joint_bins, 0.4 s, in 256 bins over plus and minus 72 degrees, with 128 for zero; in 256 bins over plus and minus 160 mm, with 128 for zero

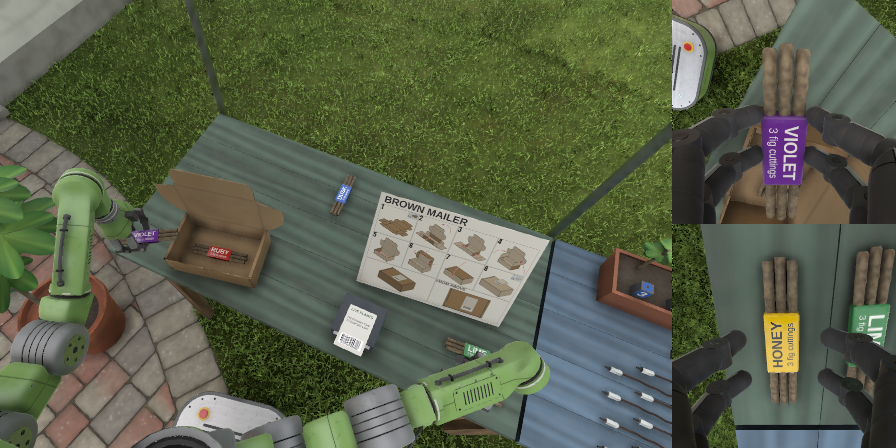R joints 59 32 48 7 33 -105 -16, 371 -683 61, 0 0 -100, 98 -17 0, 56, tips 18 -36 147, 18 36 147, -18 36 147, -18 -36 147. L joints 7 -15 75 60 65 -153 -102, 509 241 165, 10 0 -99, 93 34 10, 31, tips 18 24 146, 18 -24 146, -18 -24 146, -18 24 146. Torso joints 778. Base. Camera 175 -336 1079, 48 8 -88, 22 -97 3

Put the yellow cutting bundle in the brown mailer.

128 129 127 128 128 128 128 114 128 128 128 128 128 128 128 128 128 128 128 128 128 128 128 128 128 128 128 33 128 128 128 128 128 128 128 128 128 128 128 128 128 128 128 128
